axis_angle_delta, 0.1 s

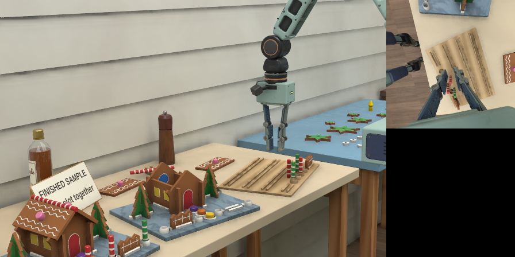R 458 -70 125, 0 1 -100, 100 10 0, 22. Base. Camera -417 1389 549, 61 -76 -22, -78 -62 -3

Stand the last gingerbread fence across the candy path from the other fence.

position: -0.1 -5.5 0.3; rotation: -0.26 -0.07 0.96 2.6
base: 0.0 0.0 0.0
